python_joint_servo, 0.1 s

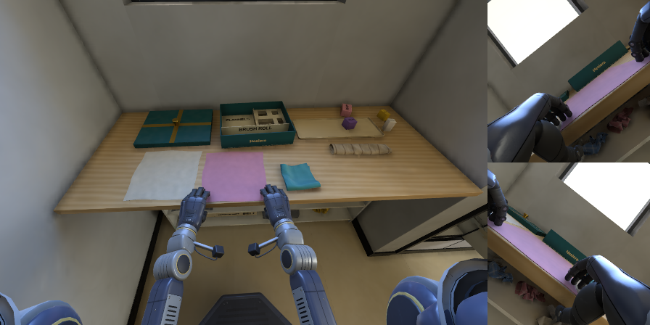R joints 21 -29 -27 112 10 -10 -23, 444 -99 834, 63 9 -77, 76 11 64, 46, tips 15 17 124, 21 78 126, 4 79 126, -12 76 121, -27 78 109. L joints 18 -28 -22 112 21 -11 -32, 446 115 831, 64 -9 -77, -76 11 -64, 52, tips 15 -14 125, 21 -81 125, 4 -81 126, -13 -79 122, -27 -87 110. Torso joints 555. Base. Camera 110 -4 1415, 67 -4 -74, -5 -100 0
right.servo_j([0.374, -0.499, -0.478, 1.956, 0.178, -0.182, -0.409])
right.gripper.move(0.046)
right.move_thumb(0.015, 0.017, 0.124)
right.move_index(0.021, 0.078, 0.126)
right.move_middle(0.004, 0.079, 0.126)
right.move_ring(-0.012, 0.076, 0.121)
right.move_little(-0.027, 0.078, 0.109)
left.servo_j([0.309, -0.484, -0.380, 1.955, 0.370, -0.186, -0.561])
left.gripper.move(0.052)
left.move_thumb(0.015, -0.014, 0.125)
left.move_index(0.021, -0.081, 0.125)
left.move_middle(0.004, -0.081, 0.126)
left.move_ring(-0.013, -0.079, 0.122)
left.move_little(-0.027, -0.087, 0.110)
torso.move(0.555)
base.move(0.000, 0.000, 0.000)

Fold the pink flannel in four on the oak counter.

right.servo_j([0.376, -0.505, -0.479, 1.964, 0.175, -0.185, -0.409])
right.gripper.move(0.038)
right.move_thumb(0.015, 0.021, 0.124)
right.move_index(0.021, 0.073, 0.126)
right.move_middle(0.004, 0.073, 0.126)
right.move_ring(-0.012, 0.073, 0.121)
right.move_little(-0.027, 0.075, 0.109)
left.servo_j([0.306, -0.491, -0.377, 1.965, 0.370, -0.189, -0.562])
left.gripper.move(0.044)
left.move_thumb(0.015, -0.018, 0.125)
left.move_index(0.021, -0.076, 0.125)
left.move_middle(0.004, -0.076, 0.126)
left.move_ring(-0.013, -0.075, 0.122)
left.move_little(-0.028, -0.091, 0.109)
